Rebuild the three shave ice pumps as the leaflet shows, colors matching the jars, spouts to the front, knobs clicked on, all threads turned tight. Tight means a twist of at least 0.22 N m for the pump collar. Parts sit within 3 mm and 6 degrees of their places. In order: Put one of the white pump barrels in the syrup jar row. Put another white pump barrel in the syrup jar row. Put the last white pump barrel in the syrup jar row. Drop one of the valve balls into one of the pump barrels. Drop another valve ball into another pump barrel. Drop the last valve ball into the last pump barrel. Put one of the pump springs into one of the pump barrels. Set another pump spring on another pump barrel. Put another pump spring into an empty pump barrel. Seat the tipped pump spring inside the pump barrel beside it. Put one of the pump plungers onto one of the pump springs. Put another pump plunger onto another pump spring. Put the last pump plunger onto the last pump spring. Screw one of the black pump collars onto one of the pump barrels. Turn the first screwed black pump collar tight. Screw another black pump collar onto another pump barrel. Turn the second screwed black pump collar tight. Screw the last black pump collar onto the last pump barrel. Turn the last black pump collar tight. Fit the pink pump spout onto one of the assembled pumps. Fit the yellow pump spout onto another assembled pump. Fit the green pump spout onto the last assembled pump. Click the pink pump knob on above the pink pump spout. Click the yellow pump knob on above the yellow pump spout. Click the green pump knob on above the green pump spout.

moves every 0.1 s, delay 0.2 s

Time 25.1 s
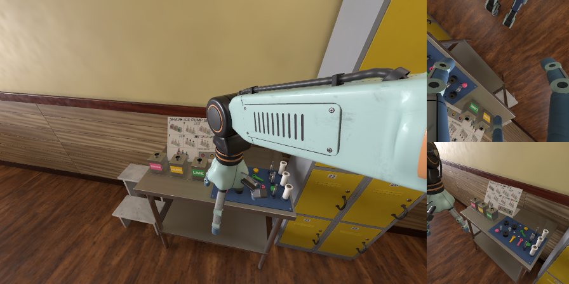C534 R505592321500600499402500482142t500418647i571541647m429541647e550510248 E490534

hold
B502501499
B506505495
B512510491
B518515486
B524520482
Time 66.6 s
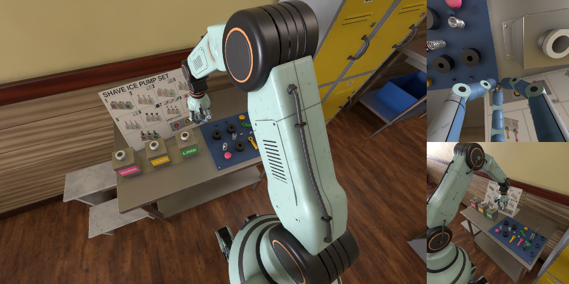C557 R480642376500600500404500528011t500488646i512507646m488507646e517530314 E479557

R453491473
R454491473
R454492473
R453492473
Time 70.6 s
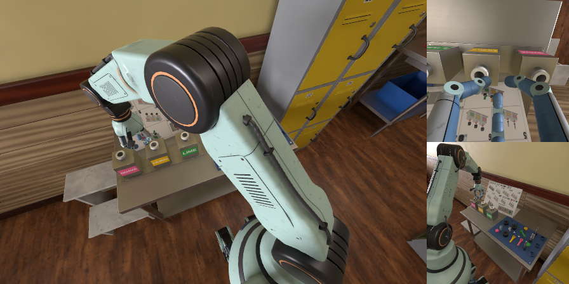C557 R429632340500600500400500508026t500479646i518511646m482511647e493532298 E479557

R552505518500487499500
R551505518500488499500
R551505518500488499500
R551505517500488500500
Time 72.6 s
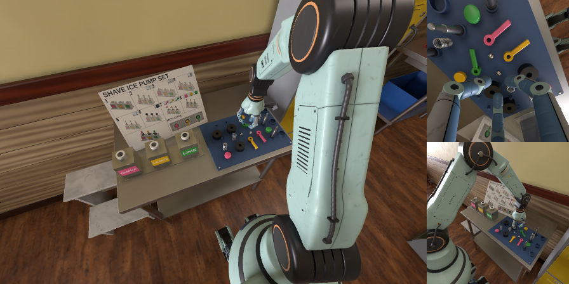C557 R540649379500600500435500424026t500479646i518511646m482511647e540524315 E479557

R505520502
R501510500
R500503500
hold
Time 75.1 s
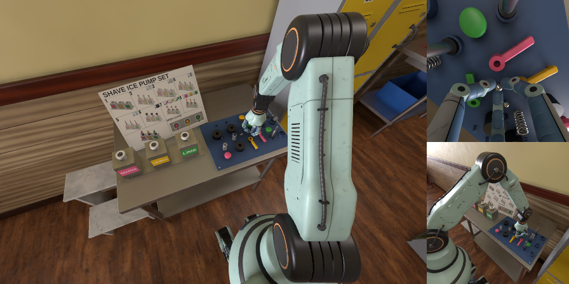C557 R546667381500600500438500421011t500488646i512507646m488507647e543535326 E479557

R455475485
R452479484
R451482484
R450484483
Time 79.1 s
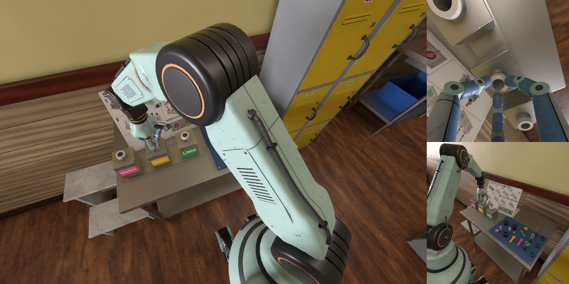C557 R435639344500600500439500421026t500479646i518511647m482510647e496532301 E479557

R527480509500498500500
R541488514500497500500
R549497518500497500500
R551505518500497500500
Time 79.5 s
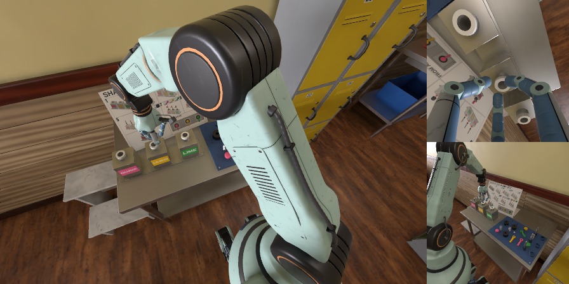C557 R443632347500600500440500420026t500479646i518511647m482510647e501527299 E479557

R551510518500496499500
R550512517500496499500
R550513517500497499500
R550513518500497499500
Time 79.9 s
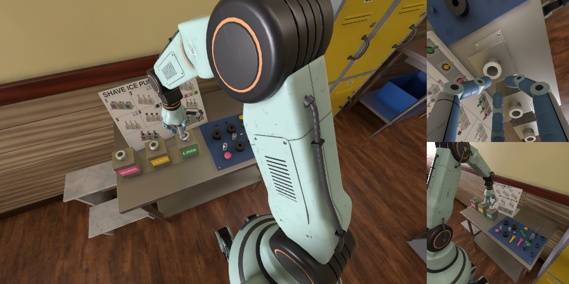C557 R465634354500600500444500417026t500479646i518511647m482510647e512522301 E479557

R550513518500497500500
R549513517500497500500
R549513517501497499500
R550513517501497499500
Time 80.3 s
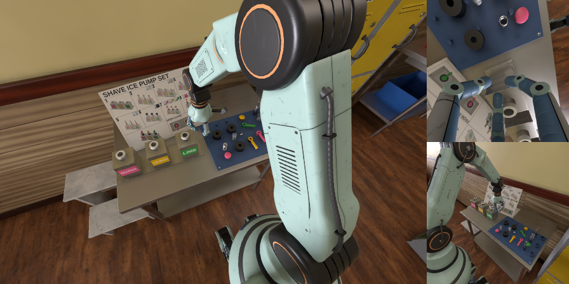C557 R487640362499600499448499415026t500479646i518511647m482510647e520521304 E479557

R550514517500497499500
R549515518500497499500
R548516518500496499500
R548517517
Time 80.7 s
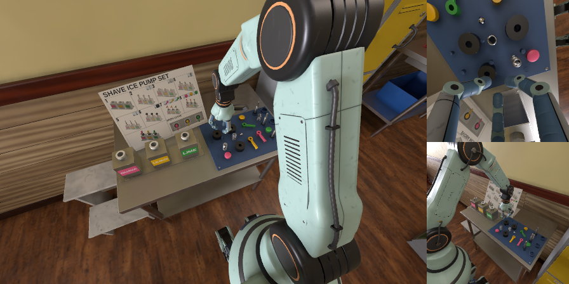C557 R509646370499600499452499412026t500479646i518511647m482510647e528522310 E479557

R545519515501497500500
R537521512501497500500
R523521508
R510516504
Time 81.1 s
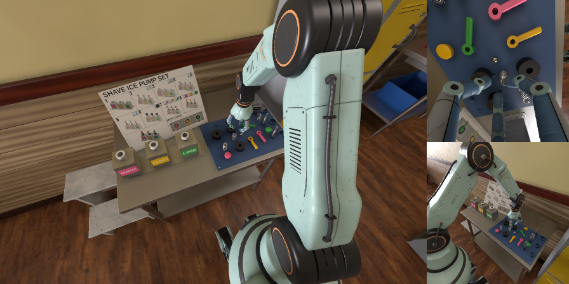C557 R527653377499600500456499410026t500479646i518511647m482510647e535527317 E479557

R503508501
hold
hold
hold
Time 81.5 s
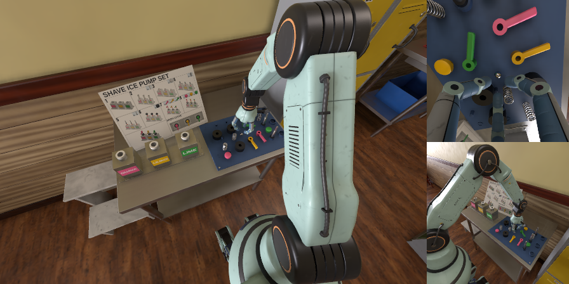C557 R534660379499600500457500410026t500479646i518511647m482510647e538531322 E479557

R500509500
R500518500
R500522500
R500520501
R500515500
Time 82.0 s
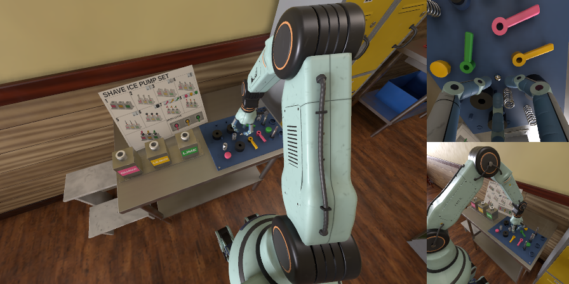C557 R534664379500600500457500410026t500479646i518511647m482510647e537533324 E479557

R500509500t500504500i496497500m504497500
R500505499
R500502500t500504500i496497500m504497500
R500501500t500504500i495498500m505498500
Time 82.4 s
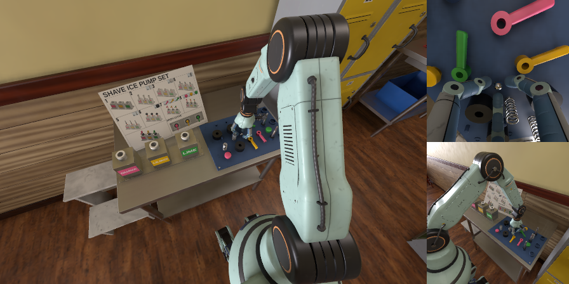C557 R534670379500600500457500410025t500480646i518510647m482510647e537537327 E479557

Rt500504500i495498500m505498500
Rt500504500i495498500m505498500
Rt500501499i497498498m503498498
R500499500t500504497i493496495m507496495
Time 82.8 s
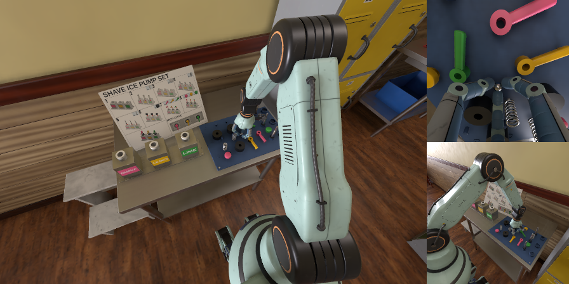C557 R534671379500600500457500410014t500485646i513508647m487507647e537537328 E479557

R500492500t500508495i488493492m512493492
R498482499t500509496i488493493m512493493
R491471497
R483464494
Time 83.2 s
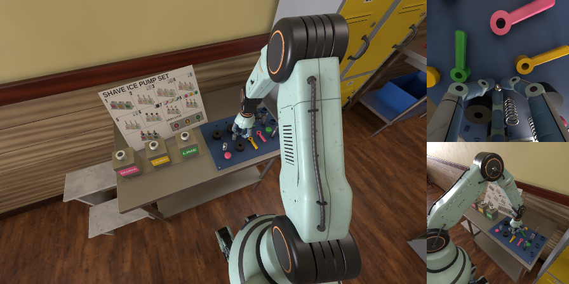C557 R534670379500600500457500410011t500486646i512507646m488506646e537536327 E479557

R474464491
R466466489
R460471487
R457475486
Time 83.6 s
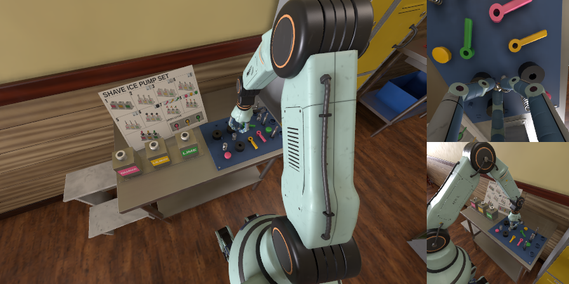C557 R527655376500600500457500410011t500486646i512506646m489506646e535528318 E479557

R456479485
R455481485
R454482485
R454483485
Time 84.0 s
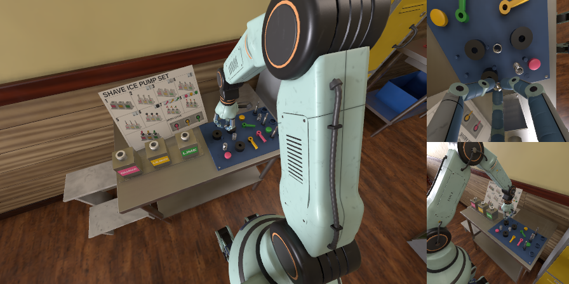C557 R508644370500600500457500410011t500486646i512506646m489506646e528522309 E479557

R453485484
R453485485
R453487485
R456491485
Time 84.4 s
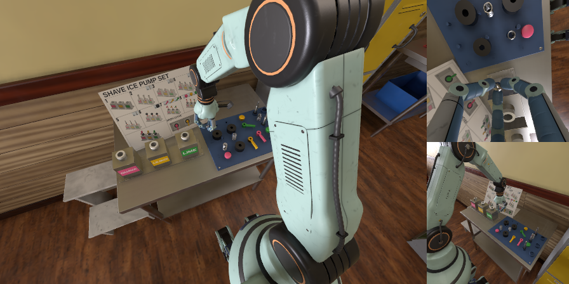C557 R488636363500600500457500410011t500486646i512506646m489506646e522520303 E479557

R465499488
R475506492
R487507496
R496505499
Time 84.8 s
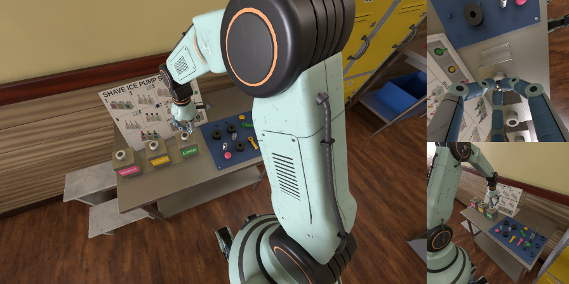C557 R470633357500600500457500410011t500486646i512506646m489506646e515521301 E479557

R500503500
hold
hold
hold
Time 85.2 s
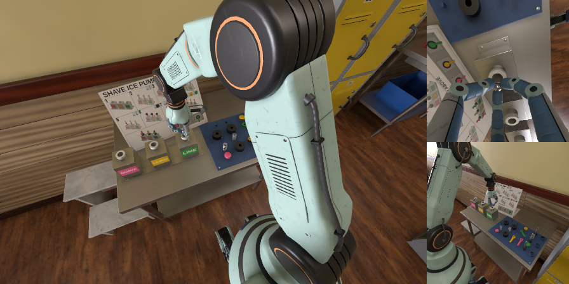C557 R466635356500600500457500410011t500486646i512506646m489506646e513522302 E479557

R500505500
R500510500
R500511500
R500507500t500507497i492495496m508495496
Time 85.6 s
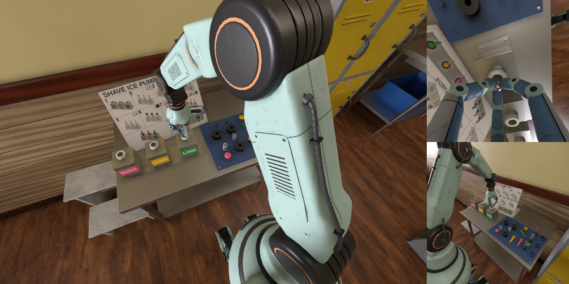C557 R466637356500600500457500410011t500486646i512506646m489506646e513522302 E479557

R500504500t500502499i497498499m503498499
R500502500t500499500i501501500m499501500
Rt500497500i503502500m497502500
Rt500495500i504502500m496502500
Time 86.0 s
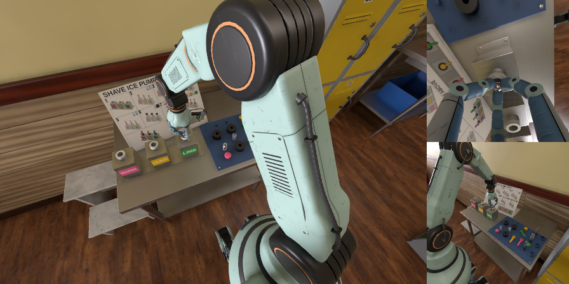C557 R466639356500600500457500410012t500485646i512507646m488506647e512524303 E479557

hold
Ri503502500m496502500
hold
Rt500499500m498502500
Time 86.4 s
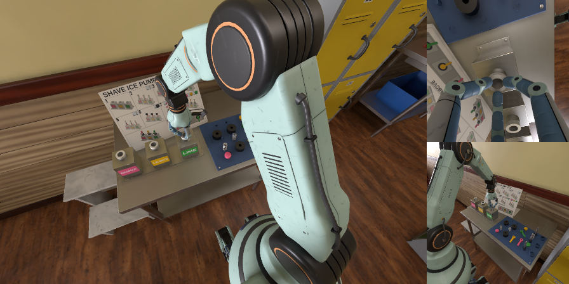C557 R466640356500600500457500410021t500481646i516509646m484508647e512524303 E479557

Ri501501500
R502496500t500495500i505503500m496503500
R505488500500499500500
R516488501500498500500
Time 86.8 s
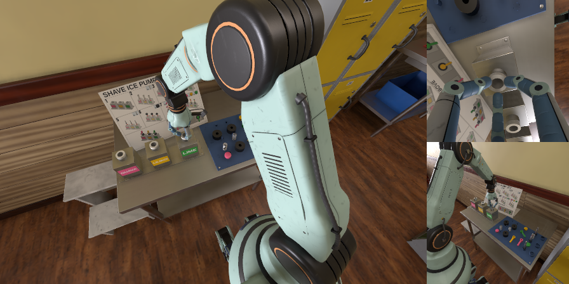C557 R466639356500600500457500410025t500480646i518510646m482510647e512524303 E479557

R533497502500497500500m498501500
R546508502500496500500
R550514501500496500500
R550517501500495499500
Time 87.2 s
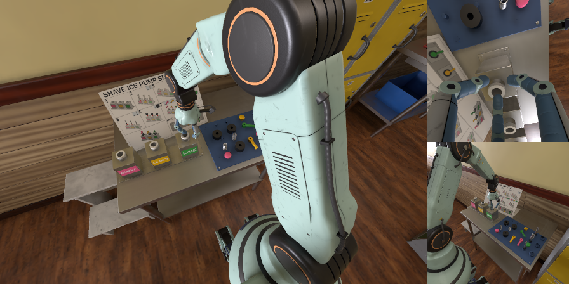C557 R476637356500600500461500408034t500475646i522513646m478512646e517520301 E479557

R550518501500495499500
R547519501500496499500
R544521502500496499500
R534521502500497500500
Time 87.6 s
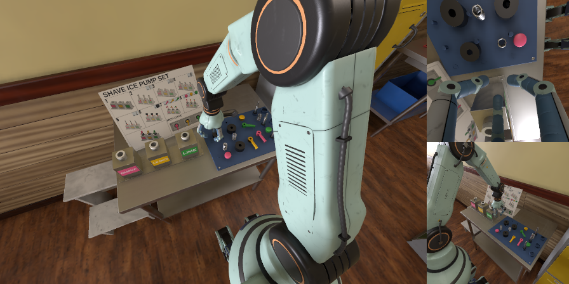C557 R496643357499600500466500406034t500475646i522513646m478513646e524518302 E479557

R521519501500498500500
R509513500
hold
R501501500
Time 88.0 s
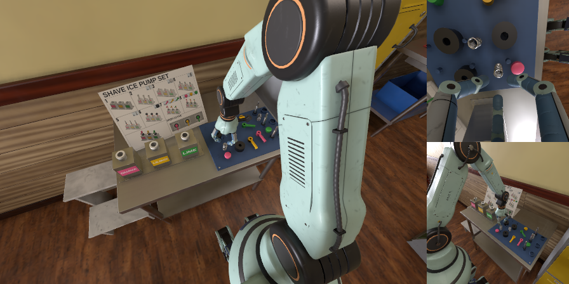C557 R511653357499600499471499404034t500475646i522513646m478513646e528520307 E479557

hold
R500500500
R499505500
R500513500
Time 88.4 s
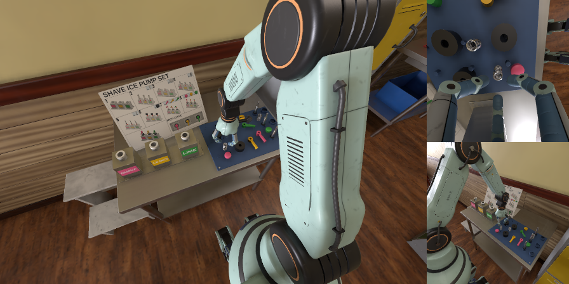C557 R511653357500600500471500404034t500475646i522513646m478513646e528521308 E479557

R500519500
R500522500
R500518500t500504500i496498500m504498500
R500512500
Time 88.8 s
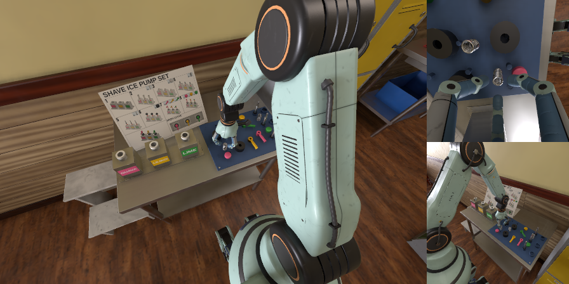C557 R511660357500600500471500404034t500475646i522513646m478513646e527523311 E479557

R500506500i496498500m504498500
R500504500t500504500i496498500m504498500
Rt500504500i496498500m504498500
Ri496498500m504497500
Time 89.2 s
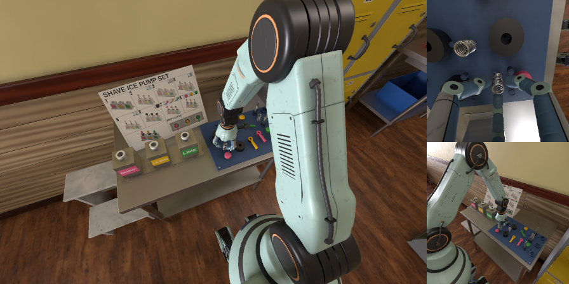C557 R511664357500600500471500404026t500479646i518511646m482511647e526527315 E479557

Rt500504500i496497500m504497500
Rt500504500i496497500m504497500
Rt500501500i499499499m502499499
Rt500507496i489494494m511494494
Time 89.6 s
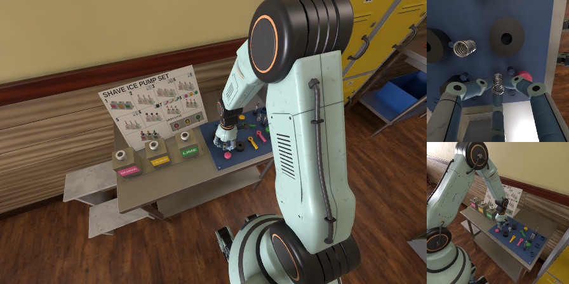C557 R511665357500600500471500404018t500483646i515509647m485508647e526527315 E479557

Rt500514492i481489487m519489487
R500495500t500518490i476487484m523487484
R500486500i477487485
R497474499
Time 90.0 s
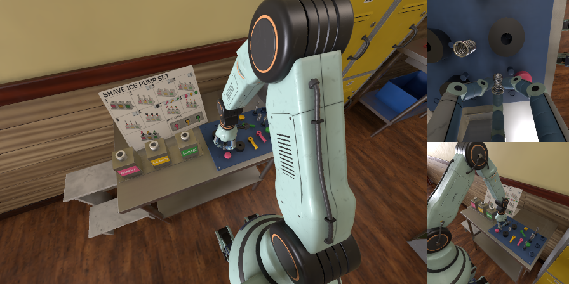C557 R511665357500600500471500404015t500484646i514508646m487507646e526527315 E479557

R491462497
R482456495501500500500i478488486
R472457493
R463463491501500500500
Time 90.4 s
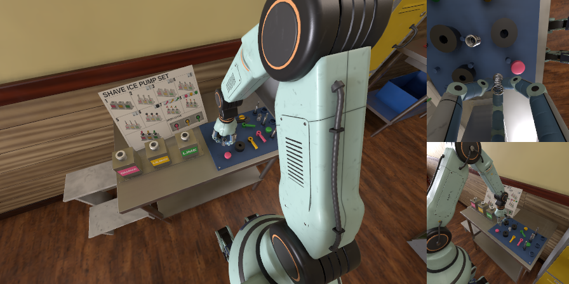C557 R509654357500600500471500404014t500485646i513507646m487507646e527521308 E479557

R457472490501500501500
R452479488501500501500
R449484488501500501500
R448489488502500501500
